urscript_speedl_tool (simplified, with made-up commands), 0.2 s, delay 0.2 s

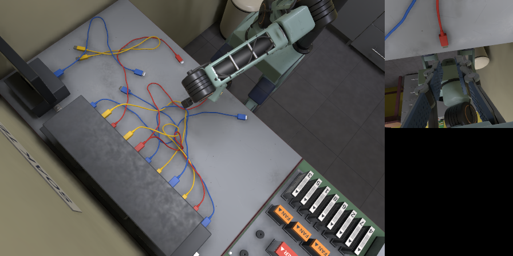R 182 880 467, 32 82 47, -83 0 56, 26. Base. Camera 1786, 11 94 32, 99 -12 0

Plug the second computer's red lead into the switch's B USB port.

speedl(in_tool([0.021, -0.004, 0.028, 0.01, 0.00, 0.01]), a=5)
rq_move(202)
set_base([0.000, 0.000, 0.00])
